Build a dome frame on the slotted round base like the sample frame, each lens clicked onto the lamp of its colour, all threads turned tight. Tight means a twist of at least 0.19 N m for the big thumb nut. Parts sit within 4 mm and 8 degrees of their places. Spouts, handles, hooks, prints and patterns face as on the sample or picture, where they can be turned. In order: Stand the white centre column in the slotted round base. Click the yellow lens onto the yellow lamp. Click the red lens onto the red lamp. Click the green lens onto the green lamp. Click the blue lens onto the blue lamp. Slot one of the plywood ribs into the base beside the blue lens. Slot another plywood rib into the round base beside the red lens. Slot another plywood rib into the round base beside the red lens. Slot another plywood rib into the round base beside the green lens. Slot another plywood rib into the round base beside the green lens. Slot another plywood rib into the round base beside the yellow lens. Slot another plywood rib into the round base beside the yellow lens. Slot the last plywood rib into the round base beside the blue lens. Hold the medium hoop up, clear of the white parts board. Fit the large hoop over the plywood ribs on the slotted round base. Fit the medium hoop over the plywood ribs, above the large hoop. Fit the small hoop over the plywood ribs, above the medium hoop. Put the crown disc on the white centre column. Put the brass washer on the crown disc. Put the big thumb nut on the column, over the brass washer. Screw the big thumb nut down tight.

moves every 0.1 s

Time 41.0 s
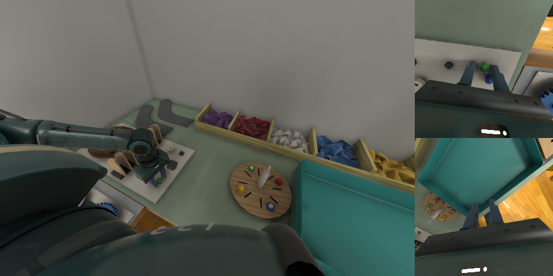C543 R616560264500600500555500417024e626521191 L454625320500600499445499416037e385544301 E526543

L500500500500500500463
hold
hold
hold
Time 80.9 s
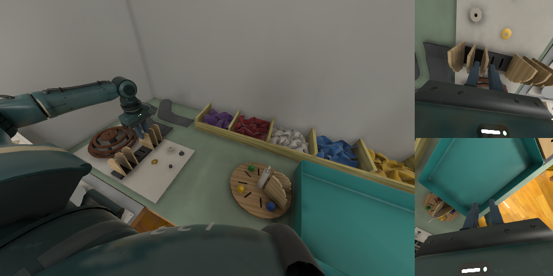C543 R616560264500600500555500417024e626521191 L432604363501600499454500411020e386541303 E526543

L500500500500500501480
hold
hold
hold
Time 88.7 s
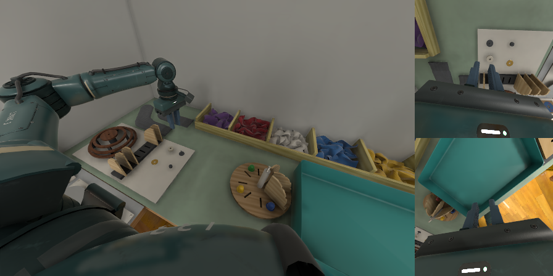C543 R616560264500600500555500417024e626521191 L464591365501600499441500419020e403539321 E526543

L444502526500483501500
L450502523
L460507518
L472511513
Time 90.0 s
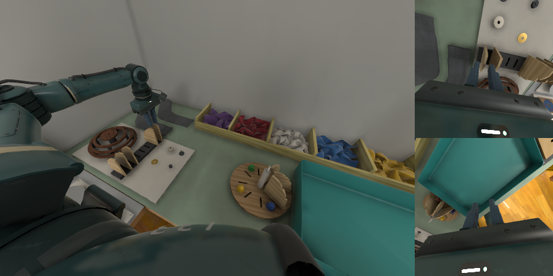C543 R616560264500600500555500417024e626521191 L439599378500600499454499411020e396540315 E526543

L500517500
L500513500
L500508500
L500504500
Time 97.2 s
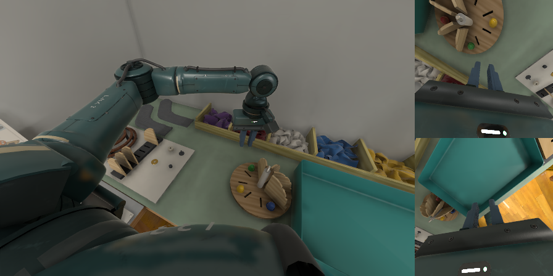C543 R616560264500600500555500417024e626521191 L530588334501600500400501498020e457535336 E526543

L439500523500476500500
L439499522499475501500e442500495
L439499522499474501500e443499490
L439500522500473500500e444499485
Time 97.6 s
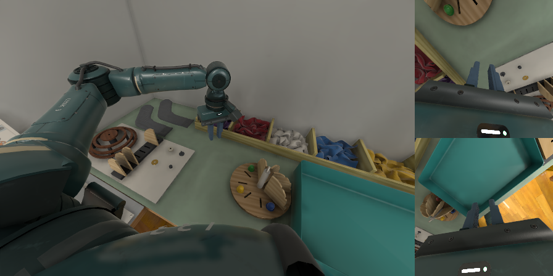C543 R616560264500600500555500417024e626521191 L504588344501600499408500461020e432535334 E526543

L439500523500473500500e448501482
L439498523500474501500
L439499522500475501500
L439500522500475500500
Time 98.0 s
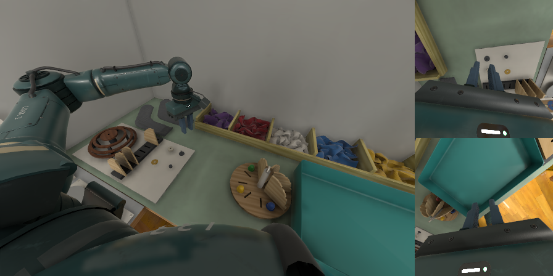C543 R616560264500600500555500417024e626521191 L478588354501600500430500429020e410536326 E526543

L439499523500477500500
L439499523500480501500
L440500522500484501500
L441500521500490500500
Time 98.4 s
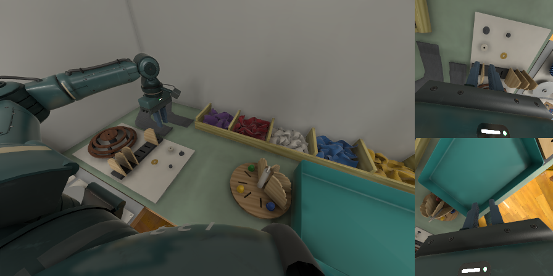C543 R616560264500600500555500417024e626521191 L452588364501600500452500412020e397538315 E526543

L448503519500495500500
L458508515
L472514511
L483520507500500501500
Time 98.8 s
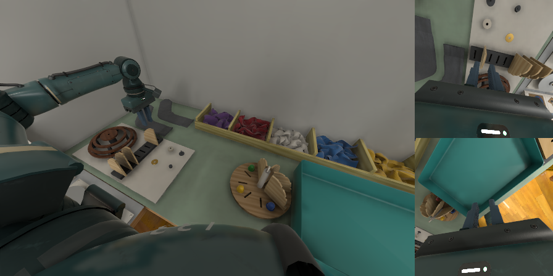C543 R616560264500600500555500417024e626521191 L436592370501600500454500411020e391540310 E526543

L492517503
L498509501
hold
hold
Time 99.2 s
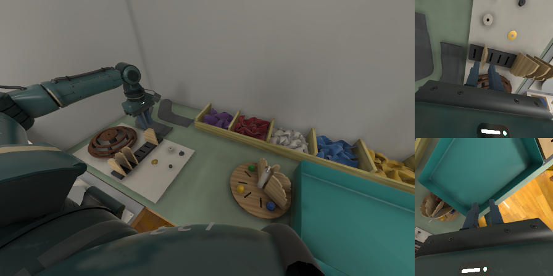C543 R616560264500600500555500417024e626521191 L435596371500600499454500411020e391540309 E526543

hold
L500507500
L500514500e500499501
L500518500e499500500
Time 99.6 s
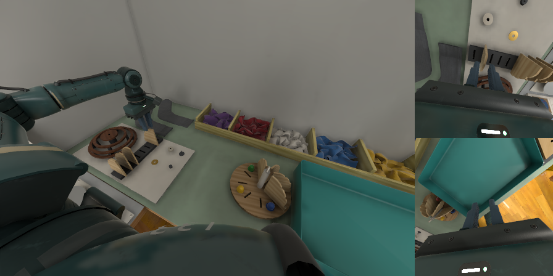C543 R616561264500600500555500417024e626522191 L435600371500600499454500411020e391541309 E526543

L500517500e500501501
L500513500
L500508500
hold
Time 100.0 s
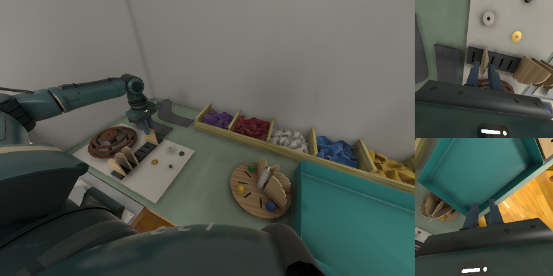C543 R616561264500600500555500417024e626521191 L435605370500600499454500411020e391541310 E526543

L500501500
hold
L500500500500500500480
hold
hold
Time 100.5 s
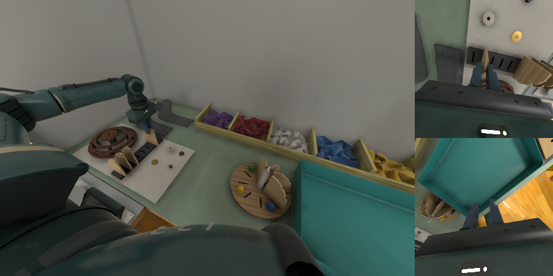C543 R616561264500600500555500417024e626521191 L435605370500600500454500411007e391541310 E526543

hold
hold
hold
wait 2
L500491500
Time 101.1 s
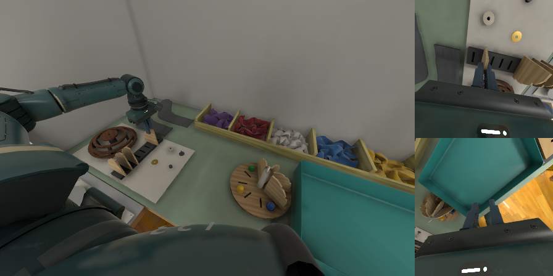C543 R616561264500600500555500417024e626521191 L435605370500600499454500411004e391541309 E526543

L501482500
L506474498
L512471494500501500500
L524477490500503500500
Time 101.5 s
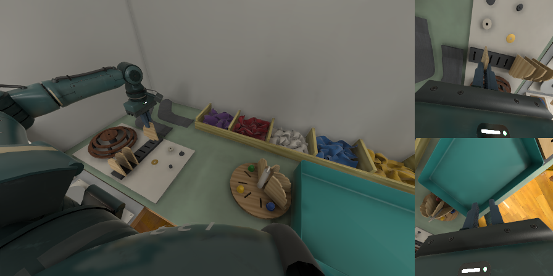C543 R616561264500600500555500417024e626521191 L439594369500600500453500412004e391540309 E526543

L536487485500505500500
L548495481500507500500
L556499477500509500500e519496518
L560501475499510500500e524495522
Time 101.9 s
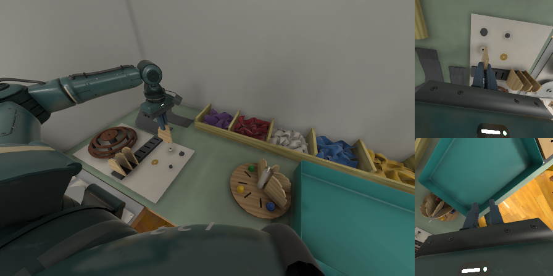C543 R616561264500600500555500417024e626521191 L460592360500600500443500418004e397539315 E526543

L561501475499511499500e528497524
L561501475500512499500e533499525
L560501475500512500500e537498525
L560500475500511500500e544497525
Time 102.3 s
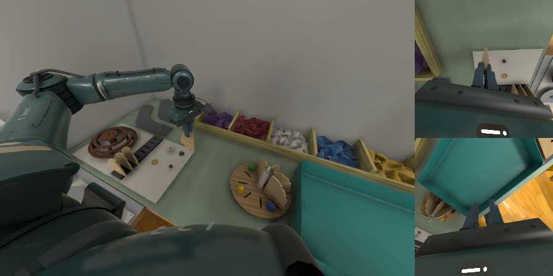C543 R616560264500600500555500417024e626521191 L486592349500600499430499428004e411538326 E526543

L561500475500511500500e547498523
L561500475500511499500e551498520
L561501475500511499500e553497516
L561501475500510499500
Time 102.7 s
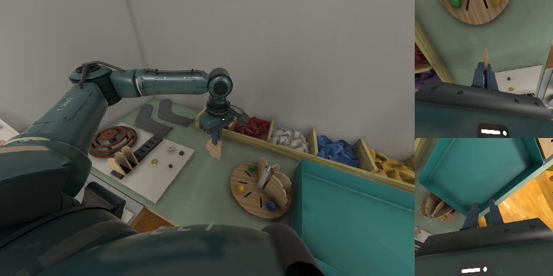C543 R616559264500600499555500417024e626520191 L512591337500600500419500441004e433535335 E526543

L560500475500508500500
L559499476500505500500
L555502477500503499500
L546508481
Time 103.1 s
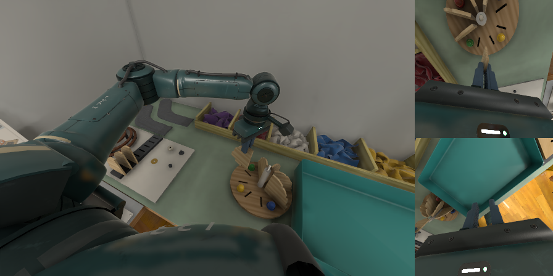C543 R616559264500600500555500417024e626521191 L536591327500600499416499447004e458535336 E526543

L534514486e535504495
L520519492500500500500
L510521496
L503514498
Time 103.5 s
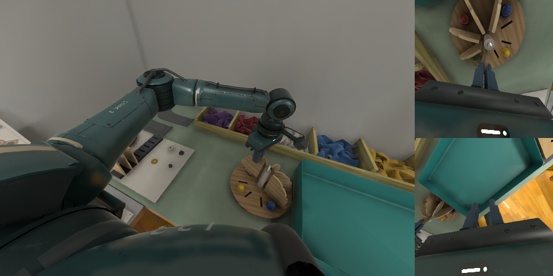C543 R616559264500600500555500417024e626521191 L543600323499600499416499446004e469539334 E526543

L501505500
hold
hold
L499501500
L499503500
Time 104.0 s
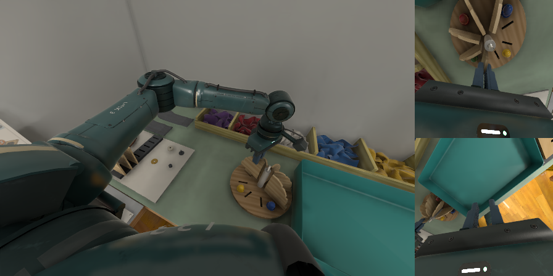C543 R616559264500600500555500417024e626521191 L543600324500600500416500446004e469539334 E526543

L499505500
L500506500
L500507500
L500508500
